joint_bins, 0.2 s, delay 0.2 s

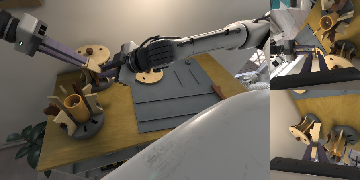R joints 91 63 -99 134 37 -48 -147, 510 -130 206, 72 40 -57, -67 61 -41, 21. L joints 94 15 -85 59 129 -75 -3, 533 -68 265, -18 -68 -71, 64 46 -61, 23. Torso joints 375. Base. Head -32 50. Camera 135 -41 530, 54 -34 -77, -53 -85 0

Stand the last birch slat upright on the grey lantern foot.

128 128 128 128 128 128 128 0 124 124 127 129 125 134 129 46 128 128 128 128 128 128
